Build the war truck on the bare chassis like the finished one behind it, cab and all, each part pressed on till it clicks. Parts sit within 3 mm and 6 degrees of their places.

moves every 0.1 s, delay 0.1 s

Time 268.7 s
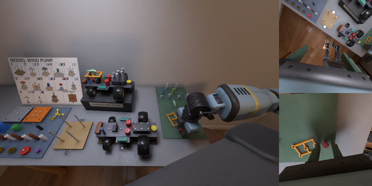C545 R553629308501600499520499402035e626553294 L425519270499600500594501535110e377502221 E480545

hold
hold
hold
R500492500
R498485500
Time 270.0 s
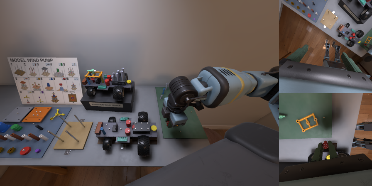C545 R530608307501600500520499402019e607549311 L425519270499600500594501535110e377502221 E480545

R452480498e450492523
R450485498e447494519
R449490498e447495515
R448493497
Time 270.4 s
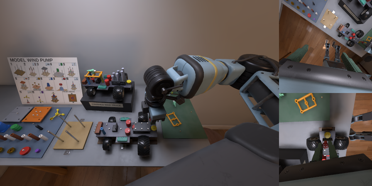C545 R509599306501600499520499402019e585545321 L425519270499600500594501535110e377502221 E480545

R447495497
R447494498
R448495498
R450495498
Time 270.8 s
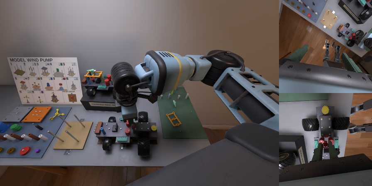C545 R486596304502600499520499402019e561543324 L425519270499600500594501535110e377502221 E480545

R455496498
R462498499
R474506499
R485515500
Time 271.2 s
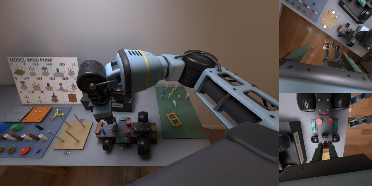C545 R466594303501600499520499402019e541543321 L425519270499600500594501535110e377502221 E480545

R494524501
R499529501
R500525500
R500517500
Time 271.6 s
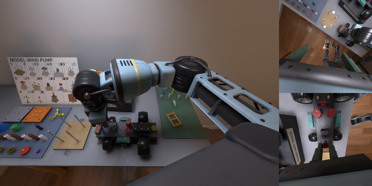C545 R462604303501600500520499402019e538548320 L425519270499600500594501535110e377502221 E480545

hold
R501502500
R500500500
hold
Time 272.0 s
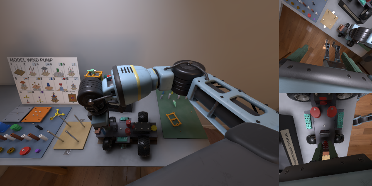C545 R462608302501600500520499402019e538550320 L425519270499600500594501535110e377502221 E480545

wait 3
R500502501
R499505501
R500507501
R500507501
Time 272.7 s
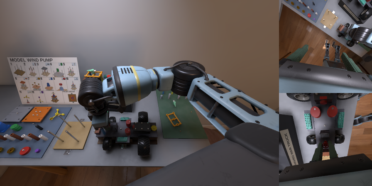C545 R462609303501600500520499402019e538551320 L425519270499600500594501535110e377502221 E480545

R501509501e501499500
R502511500e502500500
R503512500e502505500
R504516501e501511499
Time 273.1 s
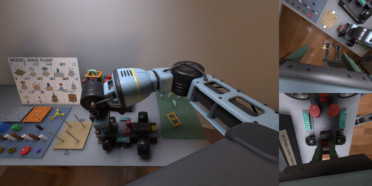C545 R462613303500600500520500402019e538551320 L425519270499600500594501535110e377502221 E480545

R504516501e501509499
R504516501
R504516501500501498500
hold
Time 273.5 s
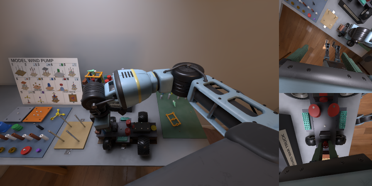C545 R462613304499600500520500402019e538552320 L424520270499600500594501535110e376502222 E480545

hold
R502509501
R501502500499500498510
R500501500499500499509
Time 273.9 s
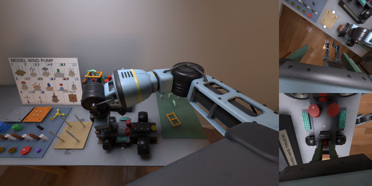C545 R462613303500600501520501402019e538552320 L424520270499600500594501535110e377502222 E480545

hold
hold
R500501500500500499500
hold
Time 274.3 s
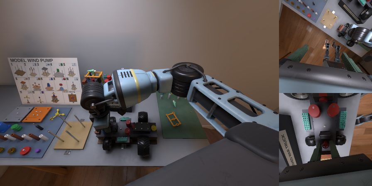C545 R462613303500600500520500402028e537552320 L424519270499600500594501535110e377502221 E480545

R500498500
R500491499
R500483499
R500475500
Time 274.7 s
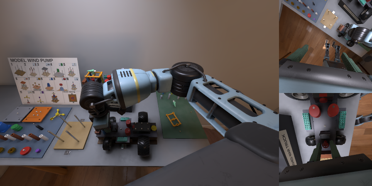C545 R462613303501600500520500402028e537551320 L424519270499600500594501535110e377502221 E480545

R501471501500500500497
R507477504
R515488508
R525497515
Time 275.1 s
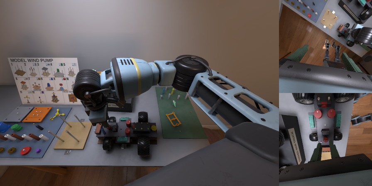C545 R463601304501600500520500402025e539546320 L424519270499600500594501535110e377502221 E480545

R534503521
R542507526
R546508528
R547508529
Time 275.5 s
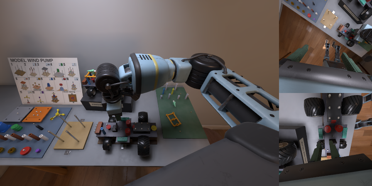C545 R477601313501600500520500402025e554546323 L424519270499600500594500535110e377502221 E480545

R547507529
R548507529
R548508529e545500493
R547508529e542499491
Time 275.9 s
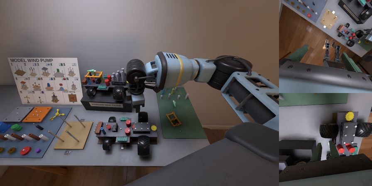C545 R498605326501600500520500402025e575548323 L424519270499600500594500535110e377502221 E480545

R547507529e539500489
R547509529
R548511529
R547512529
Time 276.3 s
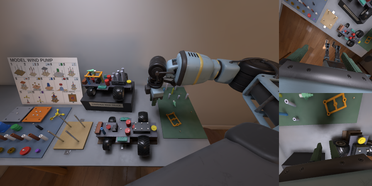C545 R518608339501600500520500402025e593548318 L425519270499600500594500535110e377502221 E480545

R546511529
R547512528
R547512529
R546513529e515501490
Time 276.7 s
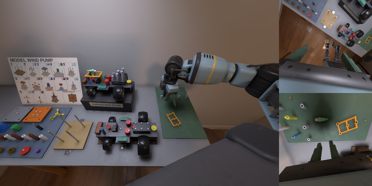C545 R539613352501600500520499402025e605550312 L425519270499600500594500535110e377502221 E480545

R546514528e512500492
R541513525e509501494
R534511520
R524508515
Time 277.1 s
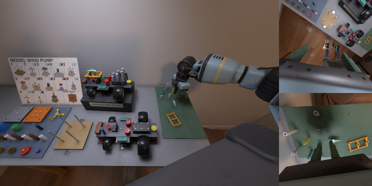C545 R558619364501600499520499402025e611550308 L424519270499600500594501535110e377502221 E480545

R515506510
R507503505
hold
hold
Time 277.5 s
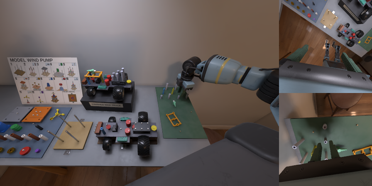C545 R566622369501600500520499402025e611551308 L425519270499600500594501535110e377502221 E480545

hold
hold
R500504500
R500509500
R500515499
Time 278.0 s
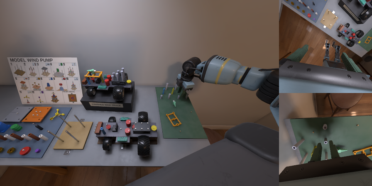C545 R566623369501600500520500402025e611551308 L425519270499600500594501535110e377502221 E480545

R500517499
R500515500500500501500
R500510500
R500505500
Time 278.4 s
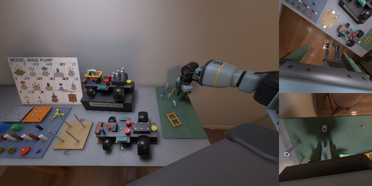C545 R566629368501600500520499402025e610554308 L425519270499600500594501535110e377502221 E480545

hold
hold
R500500500500500500475
hold
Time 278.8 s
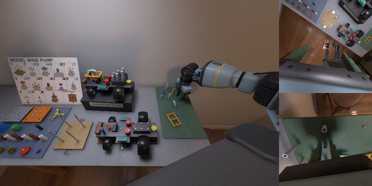C545 R566630368500600500520500402025e610554308 L425519270499600500594501535110e377502221 E480545

hold
hold
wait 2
R500492500
R499484499
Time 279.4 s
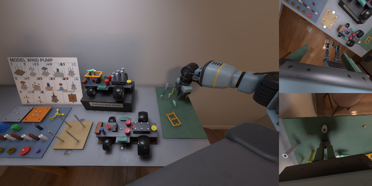C545 R566630368500600500520500402010e610554308 L425519270499600500594501535110e377502221 E480545

R496474497
R492467493
R483467486
R474472478
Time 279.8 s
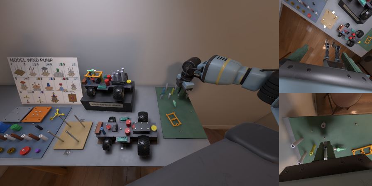C545 R564619367500600500520500402010e612551307 L425519270499600500594501535110e377502221 E480545

R467478472e498490502
R462482469
R460485467
R460487467
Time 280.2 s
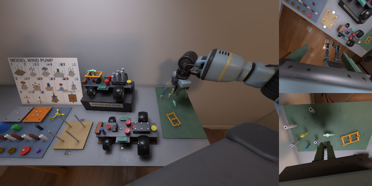C545 R551609356501600500520500402010e612547308 L425519270499600500594501535110e377502221 E480545

R460487467
R460487467
R460487467e479493513
R460487467
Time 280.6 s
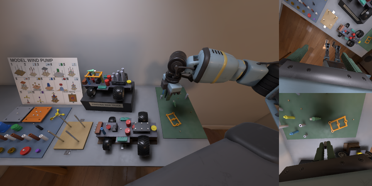C545 R533603341501600500520500402010e606546312 L424519270499600500594501535110e377502221 E480545

R459489466
R459491466
R459492467
R460493467e461494513
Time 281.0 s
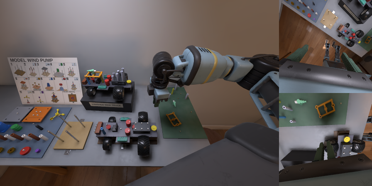C545 R516598325501600500520500402010e593544318 L425519270499600500594501535110e377502221 E480545

R461495468
R465498471
R473505477
R481513484
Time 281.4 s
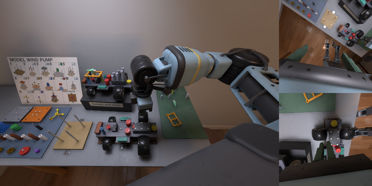C545 R501595313501600500520500402010e576542323 L425518270499600500594501535110e377501221 E480545

R490515492
R496514498
R499509500500500500500
R500503500
